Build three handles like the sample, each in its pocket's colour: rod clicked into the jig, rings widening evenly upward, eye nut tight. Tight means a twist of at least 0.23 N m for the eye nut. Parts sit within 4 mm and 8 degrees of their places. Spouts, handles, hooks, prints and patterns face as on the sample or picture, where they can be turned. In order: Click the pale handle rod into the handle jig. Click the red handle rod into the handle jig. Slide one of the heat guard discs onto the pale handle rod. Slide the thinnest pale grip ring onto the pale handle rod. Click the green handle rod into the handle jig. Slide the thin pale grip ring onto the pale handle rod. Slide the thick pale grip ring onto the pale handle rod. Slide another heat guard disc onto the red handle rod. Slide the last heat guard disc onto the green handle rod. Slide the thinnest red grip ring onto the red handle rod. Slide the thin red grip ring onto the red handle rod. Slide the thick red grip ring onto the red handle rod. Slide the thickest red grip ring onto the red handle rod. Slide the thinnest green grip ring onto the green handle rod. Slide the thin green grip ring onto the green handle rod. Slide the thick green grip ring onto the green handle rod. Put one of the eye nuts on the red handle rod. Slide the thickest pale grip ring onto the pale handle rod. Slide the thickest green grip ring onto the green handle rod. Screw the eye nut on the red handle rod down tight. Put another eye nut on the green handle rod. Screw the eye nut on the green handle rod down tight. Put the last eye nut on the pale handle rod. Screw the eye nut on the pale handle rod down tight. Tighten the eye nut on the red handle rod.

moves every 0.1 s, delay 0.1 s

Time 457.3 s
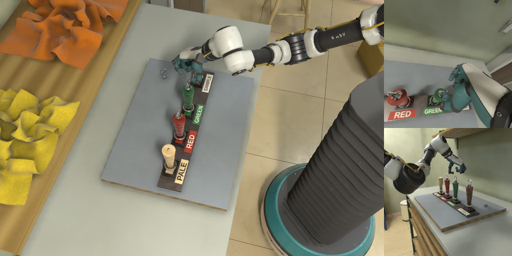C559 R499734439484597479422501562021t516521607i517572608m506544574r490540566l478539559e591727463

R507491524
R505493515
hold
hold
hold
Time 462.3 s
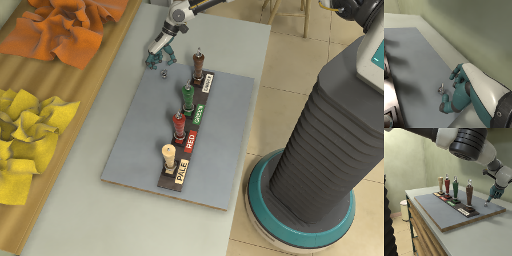C559 R475776482514593465407500462027t516518607i516576608m506544574r490540566l478539559e563696511

R505517491
R505517493
R503515494t501506500i501495500
R502510496
R502505498i501495500
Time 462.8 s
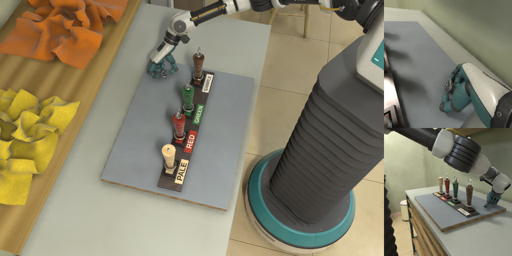C559 R476785479515593466408501462023t517521607i517573608m506544574r490540566l478539559e564706507

R502501499i500495500
Ri500495500
Rt500502500i500495500
Rt500503500i501495500
Rt500504500i501495500
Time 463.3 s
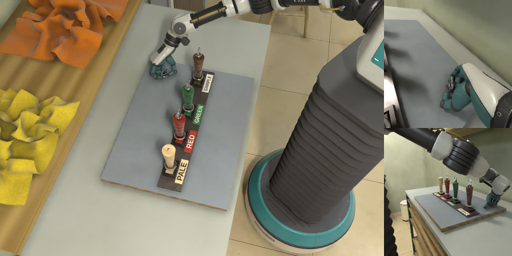C559 R476786479515593466408501462014t517525607i517565608m506544574r490540566l478539559e564707505

Rt501504500i501495500
Rt500504500i500495500
Rt500499499i500499499
Rt500501498i500497498m500500498r500500498l501500499
Rt501503498m500500497r500500497l501500497
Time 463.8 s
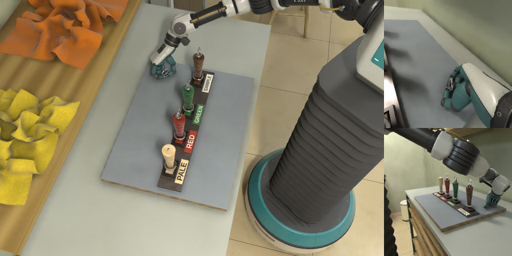C559 R476786479515593466408501462010t517527607i518561608m506544574r490540566l478539559e564707505

Rt501504499i501496499m500500497r500500497
R501497499i501496498m500500497r500500497l500500498
Ri501495498m500500497r500500497l500500498
Rt499502499m500500497r500500497l500501498
Rm500500497r500500497l501501498
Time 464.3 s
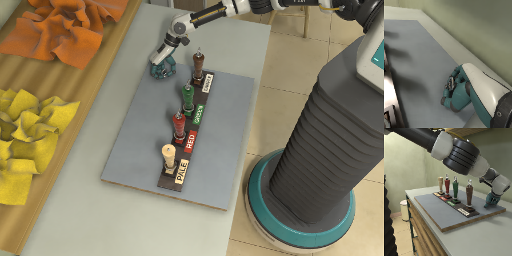C559 R476786479515593466407501462008t518530607i518561608m507544569r490540561l479540555e564707505

hold
Rm500500497r500501498l500501498
R500495496
R497490491
R493483482500501500500m500501499r500501499
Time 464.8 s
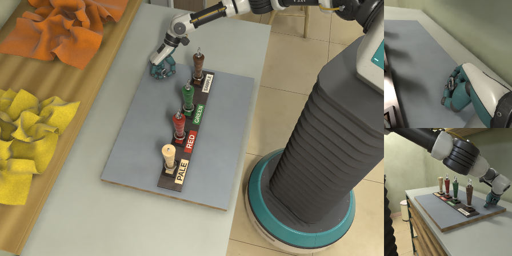C559 R476785478515593466408501462007t517530607i518561608m507544565r490541558l478541552e564707505

R488477472
R485473463500502501500
R483472456
R485472452500502500500
R487472451500503500500
